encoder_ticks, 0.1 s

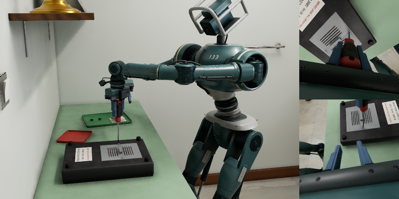R joints 34 65 -30 109 -72 67 -48, 447 -218 230, 20 74 -64, 97 -25 1, 36. L joints 91 -13 -88 39 -91 91 -22, 552 -83 216, 1 -1 -100, -96 -28 -1, 31. Torso joints 414. Base. Camera 1179 1267 659, -49 -83 -25, -86 51 -1
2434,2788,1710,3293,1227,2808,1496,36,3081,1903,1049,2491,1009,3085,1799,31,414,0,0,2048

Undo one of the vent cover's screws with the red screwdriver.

2434,2788,1711,3294,1227,2807,1496,36,3083,1903,1046,2492,1011,3087,1465,0,414,0,0,2048
